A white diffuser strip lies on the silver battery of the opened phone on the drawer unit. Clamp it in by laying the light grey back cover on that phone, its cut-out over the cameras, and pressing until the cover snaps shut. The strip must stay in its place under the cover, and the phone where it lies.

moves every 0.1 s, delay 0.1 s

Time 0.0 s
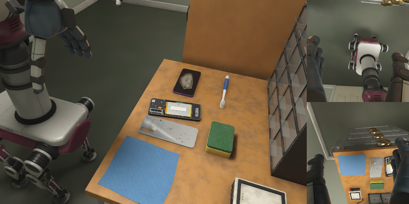C541 R458574355500600500531500595126t500425645i523574647m500574647r477574647e381504336 L485568460500600500469500405126t500576645i523426647m500426647r477426647e451497530

hold
Ri500503499r500503499
Ri500511495r500511495
Ri500517491r500517491
Ri500519489r500519489
Ri500514491r500514491
Ri500512491r500512491
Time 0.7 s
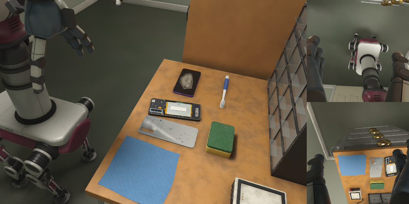C541 R458574355500600500531500595126t500425645i523593636m500574647r477593636e381504336 L485568460500600500469500405126t500576645i523426647m500426647r477426647e451497530

Ri500509493r500509493
hold
Ri500504497r500504497
R500503500 L500503500e496497496
R501509500e503505500 L501509500e490492489
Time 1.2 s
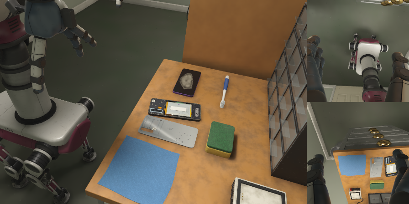C541 R458574355500600500531500595126t500424645i523603629m500574647r477603629e382504336 L485568460500600500469500405126t500576645i523426647m500426647r477426647e450496530

R502517499500500501500e504510500 L502516499500500501500e487493484
R502523499e505516498 L502522499e487498481
R502529499501500501500e506521495 L502528499500500501500e489503480
R502529499501500501500e505521494 L502528499e495509486
R500525500e505520494 L501525500501500501500e509520501
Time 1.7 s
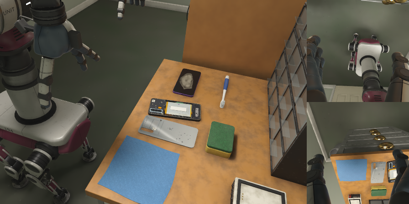C541 R459587355498600501531499595126t500424645i523603629m500574647r477603629e384513335 L486581459498600500469500405126t500576645i523426647m500426647r477426647e445496521

R500522501e504520494 L500523501e522531515
R501521501500500501500e504523491 L501522500e529539522
R501522500e505531485 L501522499e532543523
R500522500e506539479 L500521499e532544521
R500521500e506544476 L500520500e530543518
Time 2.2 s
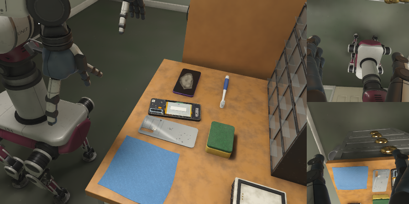C541 R459598355498600501531500595126t500424645i523603629m500574647r477603629e386523330 L487592459498600501469500405126t500576645i523426647m500426647r477426647e456512528

R500520500e507548475 L500521501e529544515
R500520500e508550476 L500521500e529545513
R499521500500500500500e509552477 L499520500500500500500e530547512
R498518500e508548480 L498518501e527545510
R498514500500500499500e508543483 L498514501500500499500e524541508
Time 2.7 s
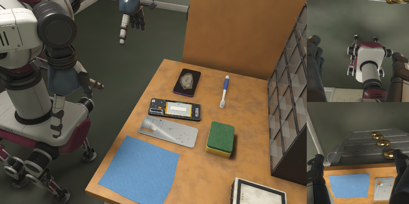C541 R459609355498600501531499595126t500424645i523603629m500574647r477603629e390549318 L486603459498600501469500405126t500576645i523426647m500426647r477426647e472535536

R498509500499500499500e507535488 L498509501500500499500e519533505
R498503501499500499500e504520493 L498503500499500499500e510519503
R498498501 L497499501
hold
L500502500
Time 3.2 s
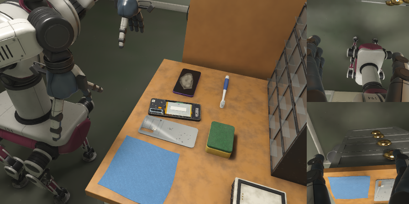C541 R458610355501600500531500595126t500424645i523603629m500574647r477603629e391563312 L485604460501600499469500405126t500576645i523426647m500426647r477426647e479548539

hold
hold
R502500501500496500500t500506500m500494500
R505501501500492500500t500512500m500488500e507505499
R511502500500485500500m500489500e514511498
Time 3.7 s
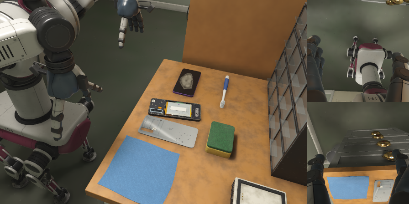C541 R458611355500600500528500596125t500427645i523603629m500570647r477603629e392563312 L485605460500600499469500405126t500576645i523426647m500426647r477426647e479548539

R515501500500477500500t500510499m500490499e515509499
R519500501500470500500t500508499m500489499e518504502
R522501502500465500500t500507500m500489500
R526501502500461500500t500506500m500488500
R528502501500459500500t500506500m500488497
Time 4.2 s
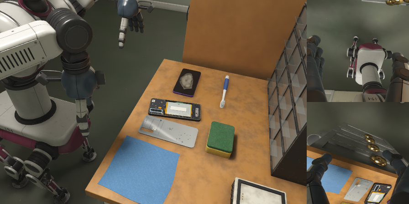C541 R469611356500600500471500596091t500442645i523603629m500551647r477603629e403566314 L485605460500600500469500405126t500576645i523426647m500426647r477426647e479548539

R529502501500458500500t500507500m500495500
R528501502501457499500t500508500m500495498 L500500500
R528501502500457499500t500509500
R528502501500457499500t500509497m500497498
R529502502500457499500t500501500m500493499
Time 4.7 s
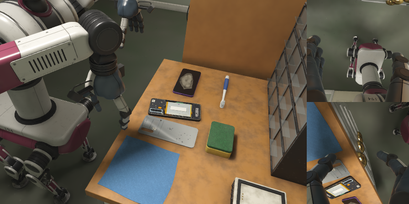C541 R483612356499600500416499555074t500451645i523603629m500542644r477603629e413566317 L485605460500600500469500405126t500576645i523426647m500426647r477426647e479548539

R529501502500457499500t500510500i500497502m500480496r500497502e525507511
R529502502500457499500t500502499i500499500m500501500r500499500
R529503502500457499500t500503498i500501499m500504500r500501499
R528502501500457499500t500500497i500502498m500511501r500502498
R528501502500458499500
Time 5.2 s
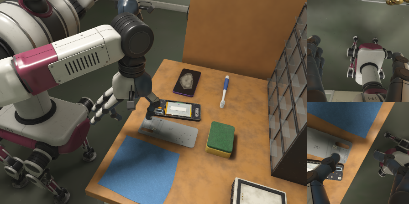C541 R499613357499600501404499472064t500457643i523603629m500539643r477603629e429569325 L485605460500600500469500405126t500576645i523426647m500426647r477426647e479548539

R529502502500459499500m500503500
R529503502500460499500
R527504501500463499500
R525504501499467499500
R523504502499472499500
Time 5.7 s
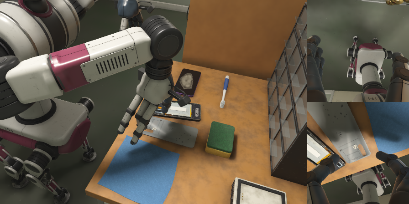C541 R514614358499600501444500417067t500457642i523602629m500541643r477602629e440572334 L485605460500600500469500405126t500576645i523426647m500426647r477426647e479548539

R521504502500477499500
R517505501500484499500
R513505500500490499500
R508504500
R504504500
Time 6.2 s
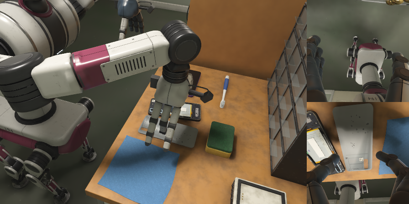C541 R522617358499600501468500405067t500457642i523602629m500541643r477602629e446574341 L485605460500600500469500405126t500576645i523426647m500426647r477426647e479548539

hold
hold
R500500500
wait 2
R500501500
R501503500
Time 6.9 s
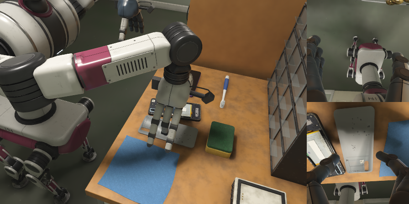C541 R522617358500600500468500405067t500457642i523602629m500541643r477602629e446574341 L485605460500600500469500405126t500576645i523426647m500426647r477426647e479549539

R501506499500499500500
R501507499
R501506499
R501505500
R501506500499500500500
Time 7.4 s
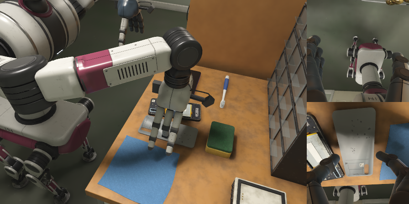C541 R523620358500600500468500405067t500457642i523602629m500541643r477602629e447575340 L485605460500600500469500405126t500576645i523426647m500426647r477426647e479549539

R500506500
R500506500
R500506500
R500506500
R500505500
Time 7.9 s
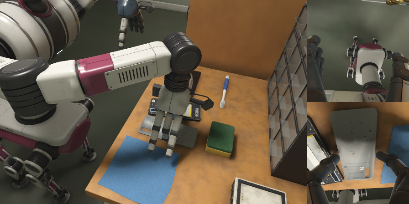C541 R523623358500600500469499405067t500457642i523602629m500541643r477602629e447577340 L485605460500600500469500405126t500576645i523426647m500426647r477426647e479549539

R500504500
R500504500
R500504500
R500504500
R500503500
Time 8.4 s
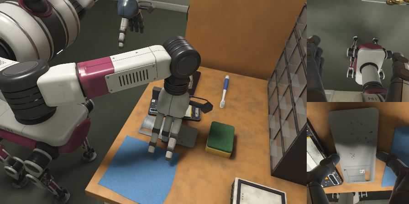C541 R523625358500600500468500405067t500457642i523602629m500541643r477602629e447577339 L485605460500600500469500405126t500576645i523426647m500426647r477426647e479549539

R500504500
R500500500
hold
hold
hold
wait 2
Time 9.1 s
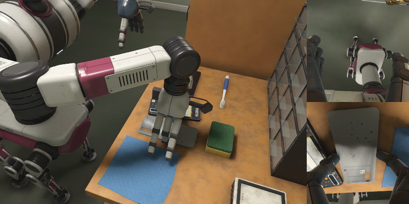C541 R523625358500600500468500405067t500457642i523602629m500542643r477602629e447578339 L485605460500600500469500405126t500576645i523426647m500426647r477426647e479549539

R500502500t500503497m500495494
R500504500t500504498i500500501m500497500r500500501
Rt500506499i500498502m500493500r500498502
Rt500507498i500495504m500492500r500495504
Rt500507499i500494505m500491499r500494505
R500502500t500507498i500494505m500490498r500494505
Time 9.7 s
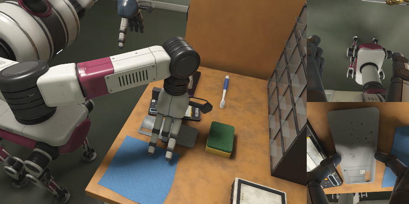C541 R523626358500600499468499405058t500462639i523599632m500537641r477599632e447578339 L485605460500600500469500405126t500576645i523426647m500426647r477426647e479549539

R500497500i500494505r500494505
R500491501i500494505r500494505
R501482504500499499500i500493505r500493505
R502479508500498499500i500493504m500491498r500493504
R504482515500497500500i500494504r500494504
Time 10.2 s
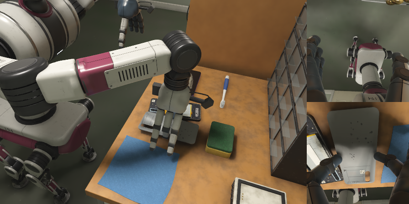C541 R523620359501600500470500405057t500462639i523589639m500537641r477589639e447575341 L485605460500600500469500405126t500576645i523426647m500426647r477426647e479548539

R506487520500495501500i500494504r500494504
R507492524500494500500i500493504r500493504
R507496526500494500500i500497502r500497502
R506500526500494500500
R507503526501494500500i500499500r500499500
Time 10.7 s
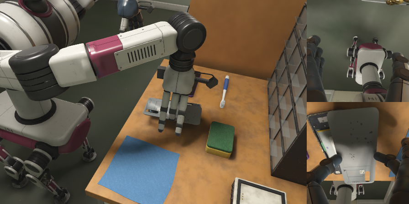C541 R526616370500600500478500402057t500462639i523583643m500536641r477583643e451573348 L485605459500600500469500405126t500576645i523426647m500426647r477426647e479548539

R506506523501495500500i500500499r500500499
R505508519500496500500
R503509512500497499500i500498501r500498501
R502508506i500495502r500495502
hold
